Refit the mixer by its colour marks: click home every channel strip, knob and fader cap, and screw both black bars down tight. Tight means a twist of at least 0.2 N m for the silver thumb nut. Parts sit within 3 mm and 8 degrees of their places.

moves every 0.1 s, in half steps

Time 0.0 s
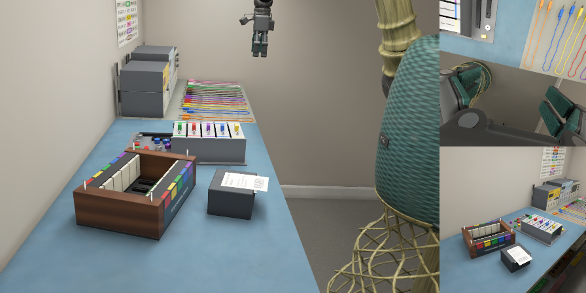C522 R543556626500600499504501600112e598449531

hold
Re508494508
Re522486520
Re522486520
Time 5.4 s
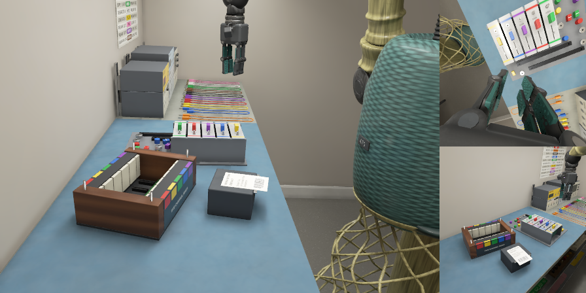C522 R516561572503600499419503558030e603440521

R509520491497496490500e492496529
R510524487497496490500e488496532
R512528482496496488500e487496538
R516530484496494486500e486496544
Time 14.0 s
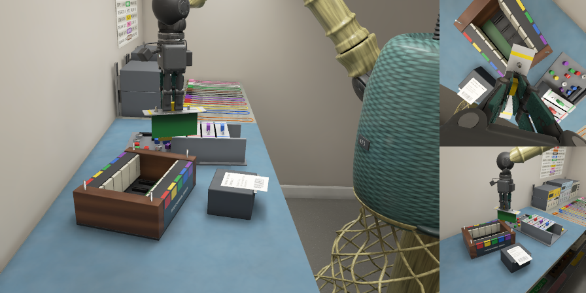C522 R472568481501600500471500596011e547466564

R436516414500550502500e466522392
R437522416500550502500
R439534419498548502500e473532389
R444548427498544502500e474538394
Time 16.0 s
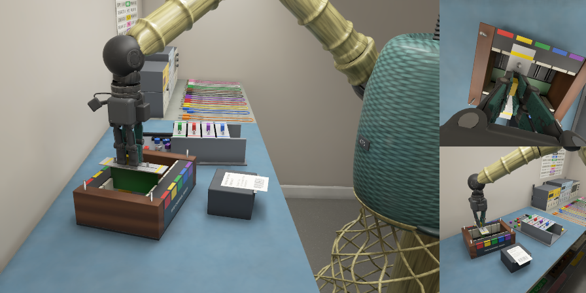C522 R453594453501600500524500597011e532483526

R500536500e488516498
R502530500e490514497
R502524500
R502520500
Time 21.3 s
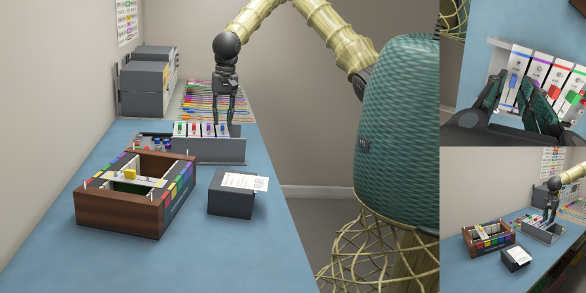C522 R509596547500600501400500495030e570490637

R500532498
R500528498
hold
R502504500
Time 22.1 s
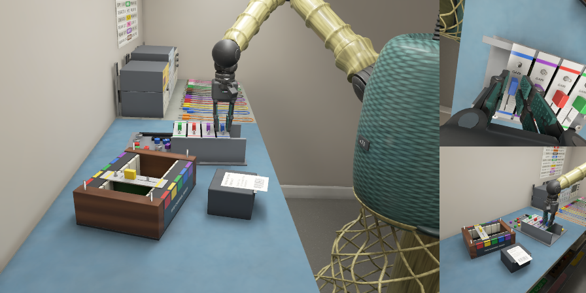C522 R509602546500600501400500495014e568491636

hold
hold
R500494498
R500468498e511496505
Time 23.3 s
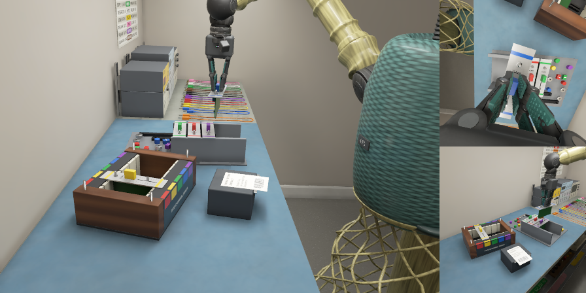C522 R504567539500600501401500513011e576478629

R440492413500562500500
R443498417500562502500e450454394
R443500417498564502500e452462393
R440502415498564502500e455468391
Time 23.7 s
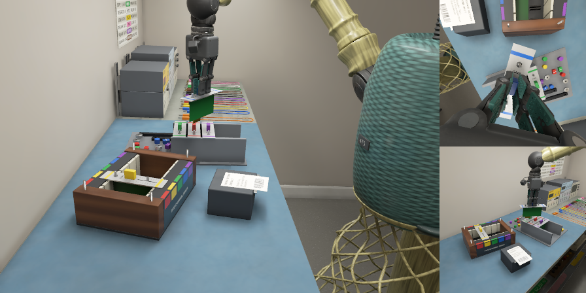C522 R489566519501600501421500561011e565467605

R440502413498564502500
R440504413500562502500
R442506415500562502500
R440510415498564502500e463494388
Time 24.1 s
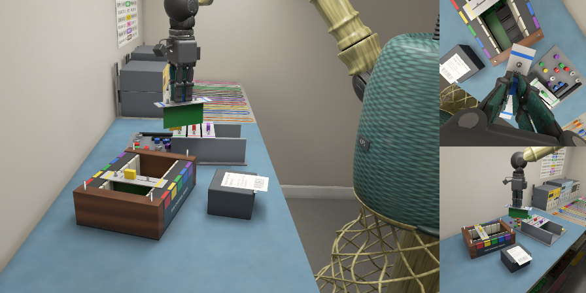C522 R477567500501600501457499590011e556462579

R440512415498564502500e464502392
R441520419498562502500e463510390
R441526419498562502500
R445540422498560500500
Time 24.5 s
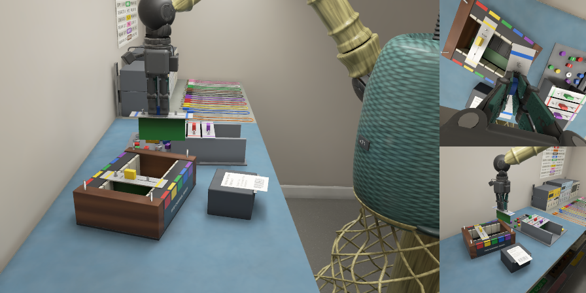C522 R464572482501600500502500600011e548464555

R451552432500552500500
R466556454500534502500
R483550478500518502500
R495528495498508502500
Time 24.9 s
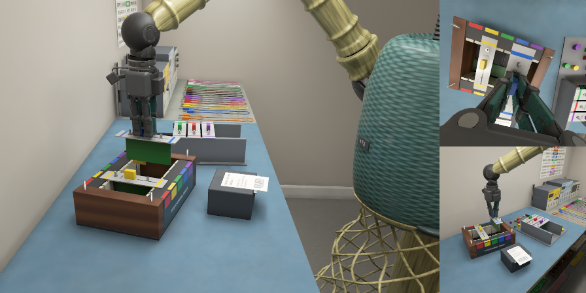C522 R458583473501600501524499597011e542469539

hold
hold
hold
R500510500
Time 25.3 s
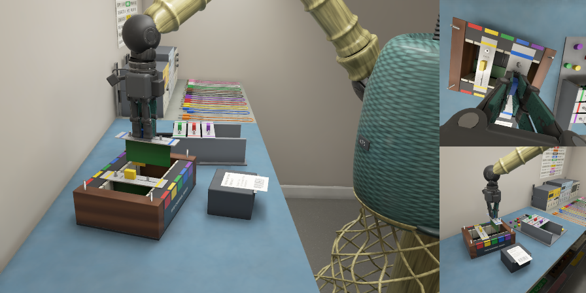C522 R458583473500600500525500597011e542470539

R500520502e490510501
R500524502e488512502
R502526500e490510497
R502532500e487512494
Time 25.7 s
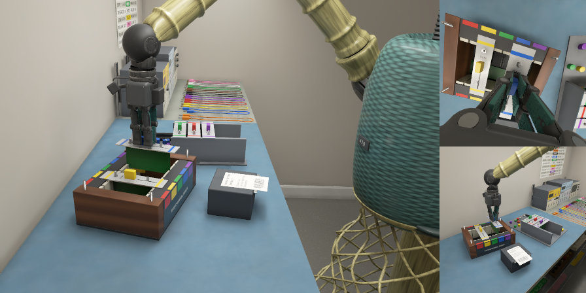C522 R458589473500600500525500597011e540472539

R502538500e487514494
R500540500e487514494
R500538500e487514492
R500534500e487514494
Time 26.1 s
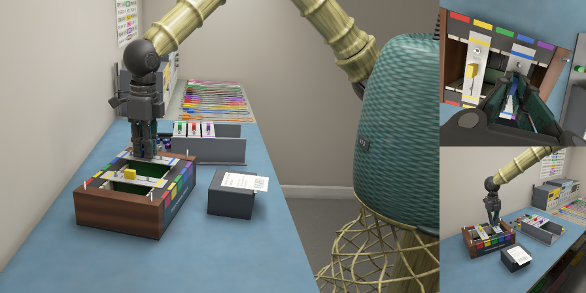C522 R458598473500600500525500597011e537475537

R502528500e489512495
R502522500e492510497
R500518500
R500518500
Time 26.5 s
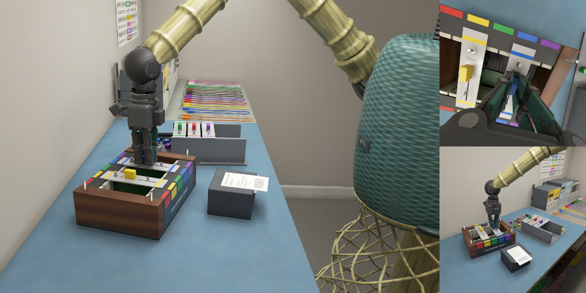C522 R458602473500600500525500597011e535477537

R500524500
R500532500
R502538500
R502538500
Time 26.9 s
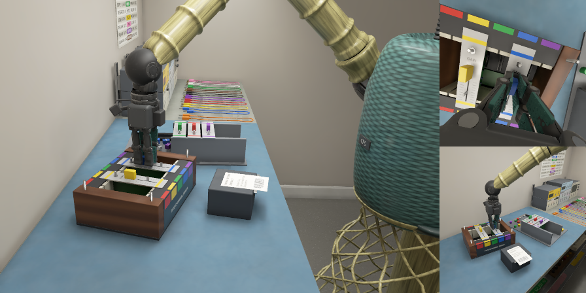C522 R458602473499600500525500597011e535477536

hold
hold
R502526500
R500516500
R500506500
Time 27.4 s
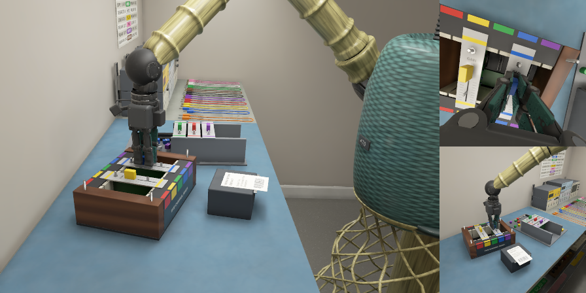C522 R458602473499600500525500597011e535477536

R500498500
R500496500
hold
hold
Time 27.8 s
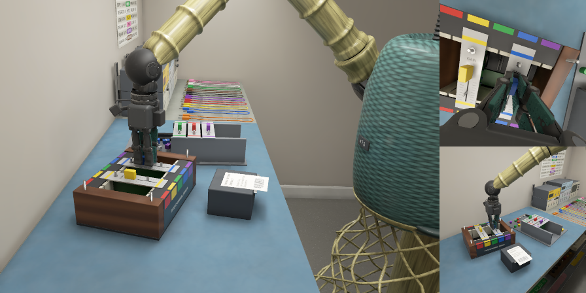C522 R458602473499600500525500597011e536476536

R500496500502500498519
hold
hold
hold
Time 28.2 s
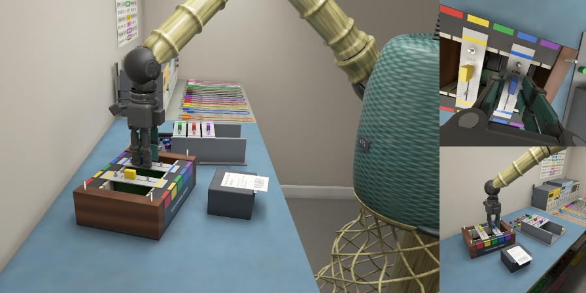C522 R458601473500600501525499597030e536476536

R502484500
R502454500
R505428509500492500500e522472531
R515418524500480500500
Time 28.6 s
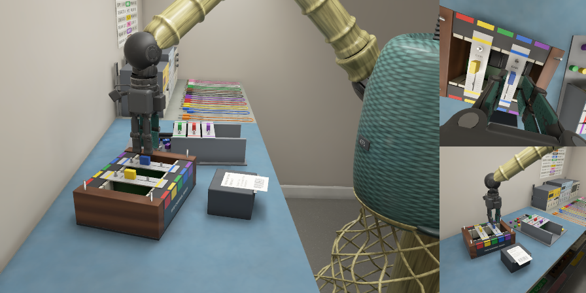C522 R459590475500600501520499598030e539473539

R525436549500464500500
R537468570500448500500
R545492583500440498500
R548502587500438498500e515498615
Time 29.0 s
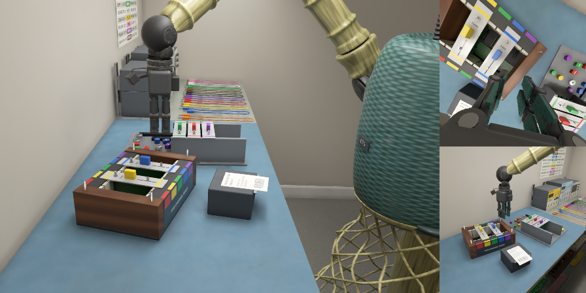C522 R467584490500600500482500598030e544467557

R548502587500436498500e517504617
R547500585502434500500e521508612
R547502585502436500500
R547502585502436498500
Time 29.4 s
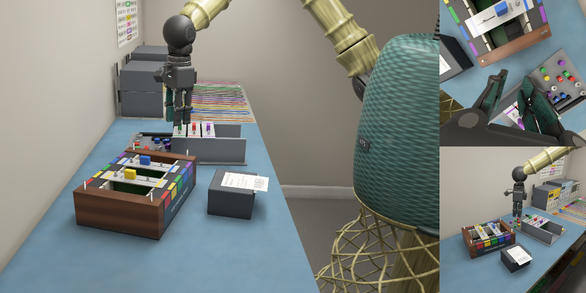C522 R477584509500600500438499578030e549468582

R546504587502436498500
R545506585502436498500e531528611
R547510585502436500500
R547512585500436500500
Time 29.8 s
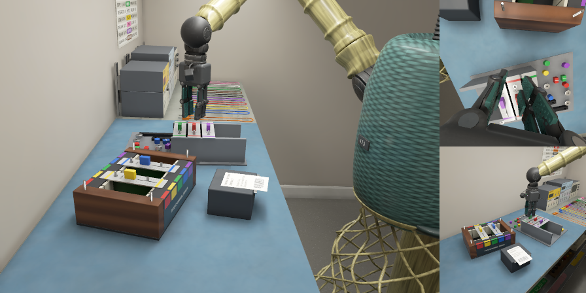C522 R487586528499600501409499540030e557474606

R547518585502436498500
R545526583502438498500e537552600
R537534568502448498500e527552583
R526542547502464500500
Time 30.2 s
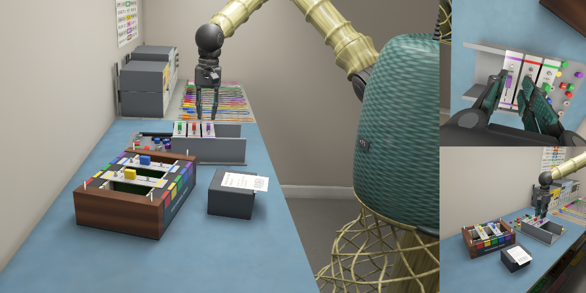C522 R496592544500600500400500499030e565484627

R513534523502482500500
R505516505
hold
R500498500500500500500
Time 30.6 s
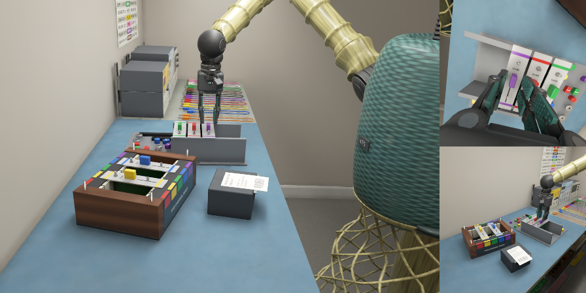C522 R497595546500600501400500494030e565487630

hold
hold
hold
hold
R500500498
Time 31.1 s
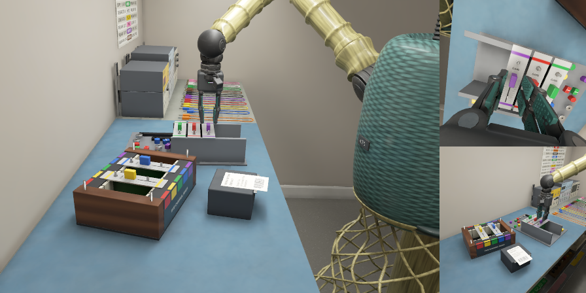C522 R497595546500600501400500494030e565487630

hold
hold
hold
R502512498
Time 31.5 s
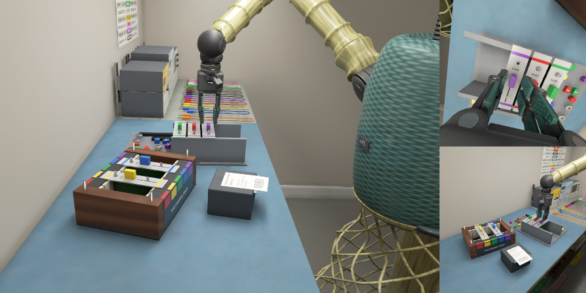C522 R497595546500600501400500494030e565487630

R500526498
R500532498
R500528500
R502516500
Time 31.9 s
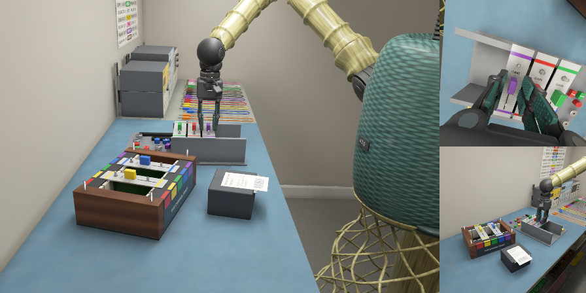C522 R497601545500600501400500494030e562488629

hold
hold
R500500498500500500470
hold
hold
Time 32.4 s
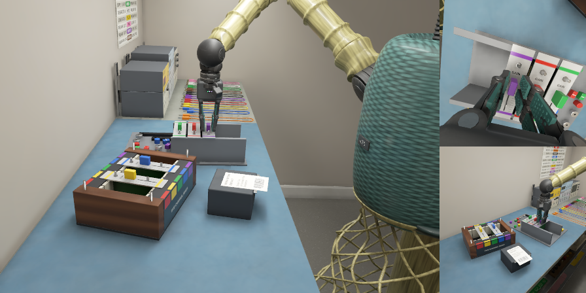C522 R497602545500600501400500494012e562488629

hold
R502494500
R502468500e513498510
R500438500
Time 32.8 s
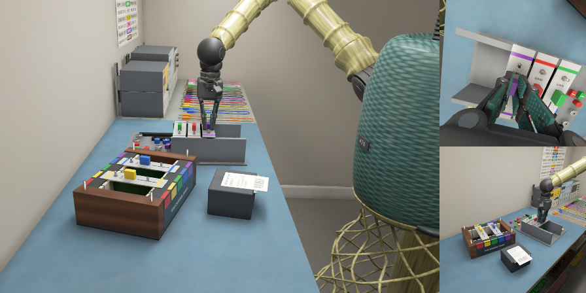C522 R497600545500600501400500494011e563488630

R500412500
R500396498e539474507
R499390494500502500500e537474503
R494398489500508500500e529470490
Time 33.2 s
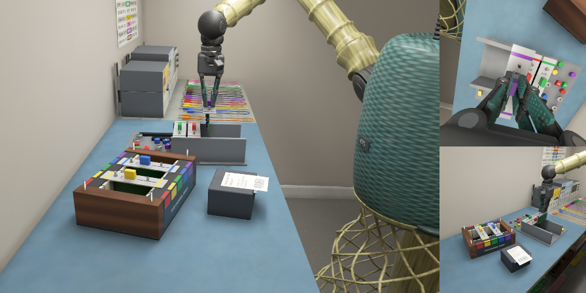C522 R497582545500600501400500495011e571483631

R480418468500528500500e507458459
R468444444502548498500e483448428
R460472429502558498500
R458492425500560500500
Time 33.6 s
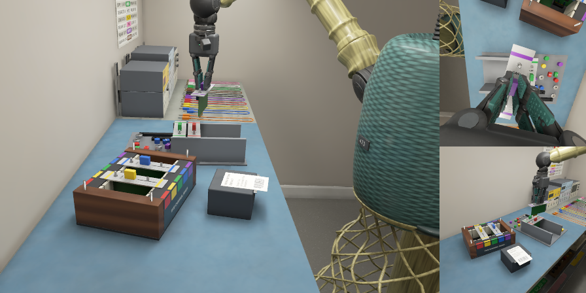C522 R491566535501600501403501525011e569472618

R458500429498562502500
R457500431498564502500e468466407
R456500429500562502500e468472407
R458500427500562502500
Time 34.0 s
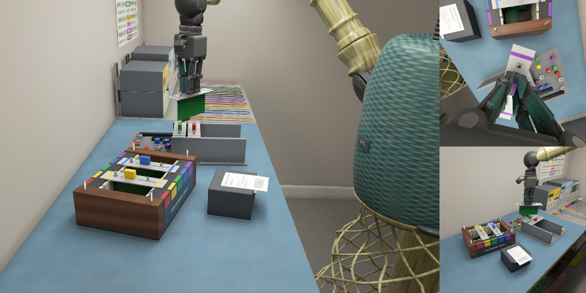C522 R482566520501600501425500566011e562465597

R458500429500562500500
R458502429498562500500
R458506429498562502500
R458510429500562502500e475494400
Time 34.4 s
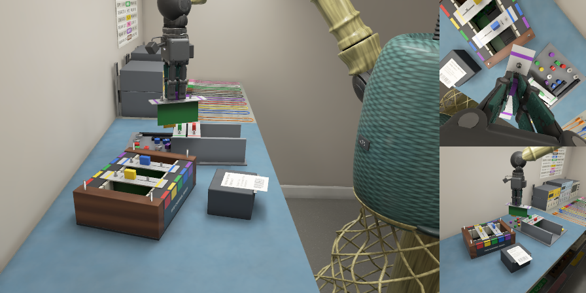C522 R472567504501600500463500593011e556460575

R458514429500562500500
R459526431500560500500
R459542435500558502500
R466556440500552502500
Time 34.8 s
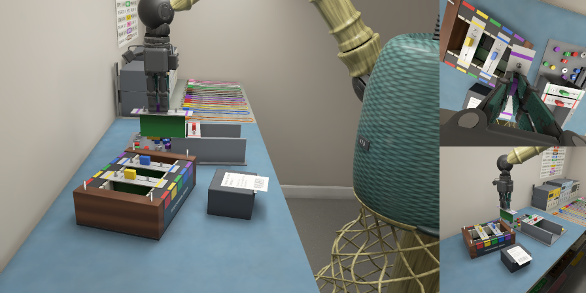C522 R464573489501600501508499600011e550462553

R479560460500534502500
R489552481500516502500e476520473
R497528496498506500500e486512498
hold
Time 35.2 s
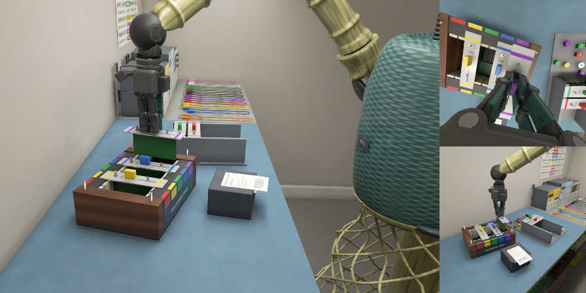C522 R460583483501600501524499597011e545466544

hold
R502498500
hold
hold
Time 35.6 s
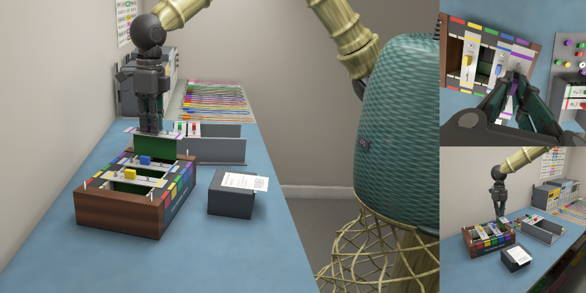C522 R460583483501600500524500597011e545466544

R500500502
R500500502
hold
hold
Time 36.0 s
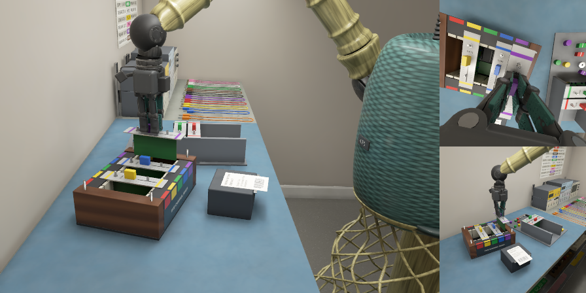C522 R460583484501600500524500597011e545466545

hold
R500508500
R500518498
R500524498
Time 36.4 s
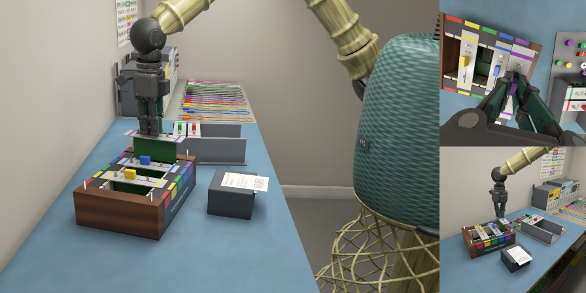C522 R460585484501600500524500597011e544467544

R500526500
R500530500
R502536500
R500542500
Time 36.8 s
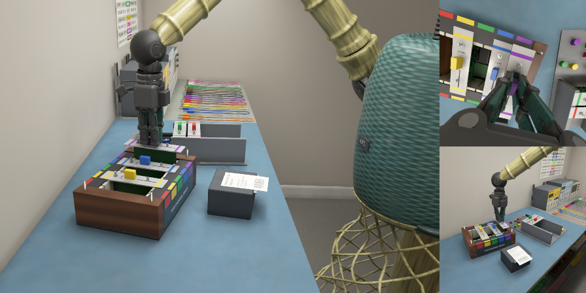C522 R460593484501600500524500597011e542469543

R500540500
R500534500
R502528502e488512500
R502522500e490510501
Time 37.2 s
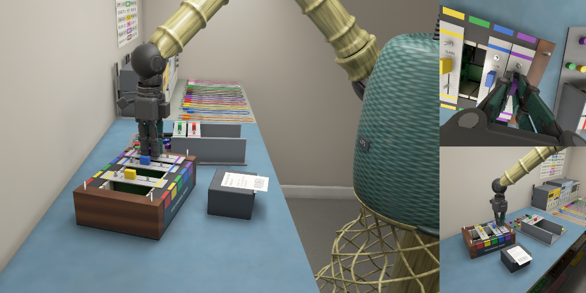C522 R460601484501600500524500597011e539472542

R500518500e492508497
R502518502e493508495
R502522500e493510495
R502530500e489512495
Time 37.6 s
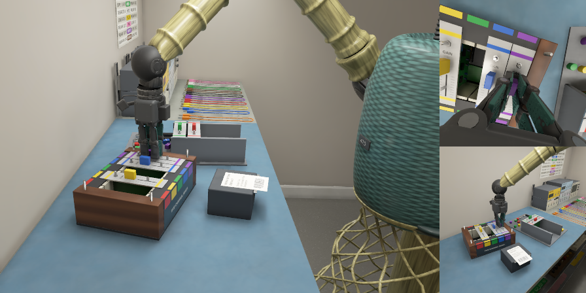C522 R460602484501600500525500597011e538473541

R502536502
R502536502
hold
hold
R502526502
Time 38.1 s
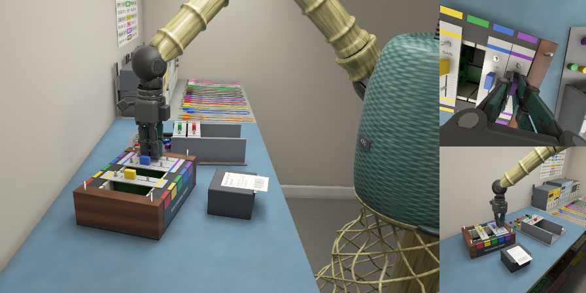C522 R460602484500600500525500597011e538473541

R502516502
R502506502
R502496502
R502494502
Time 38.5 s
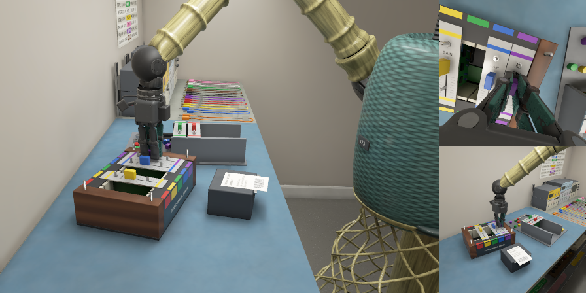C522 R460602484500600500525500597011e538473541

hold
hold
R502494502502500498519
hold
hold
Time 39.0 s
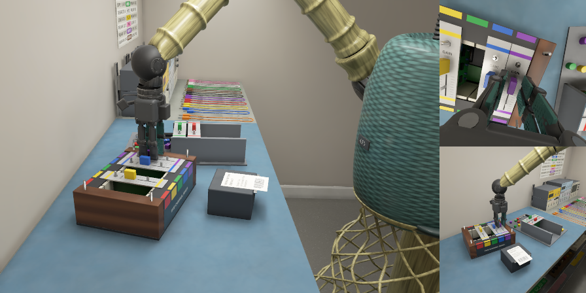C522 R460601484501600500525499597030e539473541

R500500498
R500486498
R500456498
R506430511500490500500
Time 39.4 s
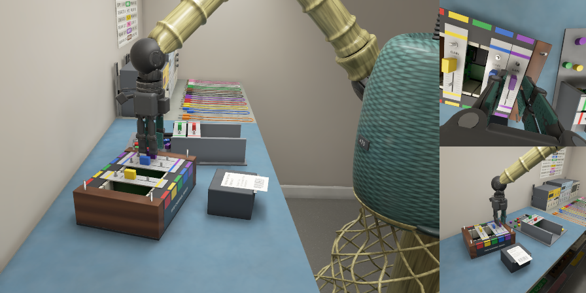C522 R460595484501600501524499597030e540471542

R514422530500474500500e530470559
R519438550498458500500
R524468563498446500500
R529490569500438500500
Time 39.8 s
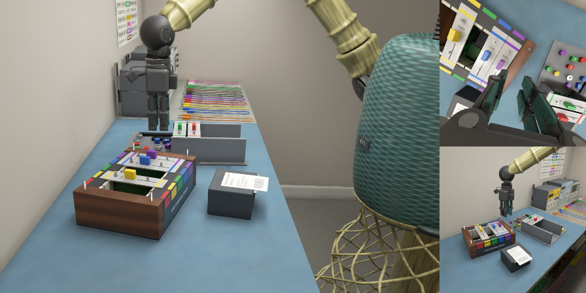C522 R464584494500600500496500600030e546466557

R529500569502438500500
R529502571502436500500e511512597
R529502571500438500500e511516601
R529504571500438498500e513518599
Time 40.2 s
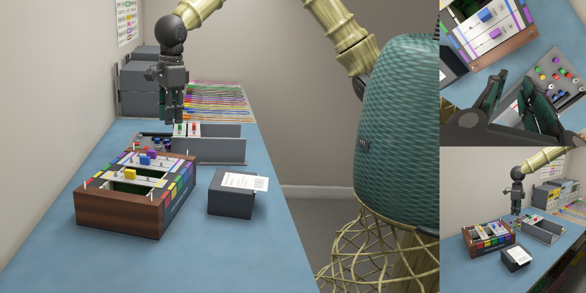C522 R470584509500600500451500587030e549467578

R529504571502438498500e516520595
R529506569502438500500e518526592
R529508569500438500500
R529510571500438500500
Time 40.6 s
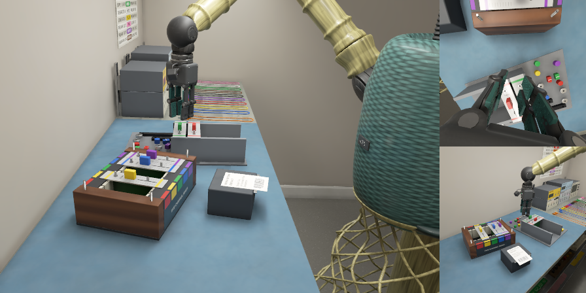C522 R477586526500600500414500550030e553473599

R529512571502436500500
R529516567502438500500e523538586
R529522565502440500500e521544584
R524532557500450498500
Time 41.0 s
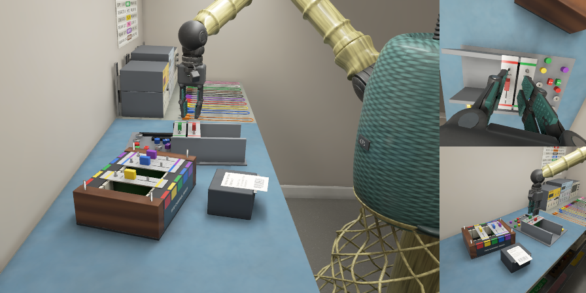C522 R483590541500600500400500507030e558481618

R517538540500466498500
R509532521502480500500
R505514505
hold
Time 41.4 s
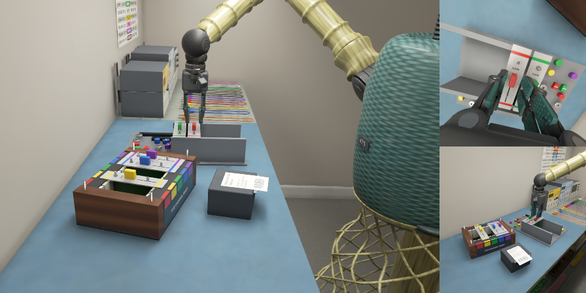C522 R485595545500600501400500494030e559486624

R502500498500500500500
hold
R500508500
R500520500
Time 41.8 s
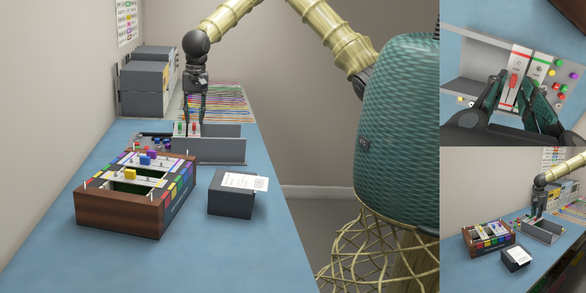C522 R485597545500600501400500494030e559486624

R500528498
R500530498
R500522500
R500510500
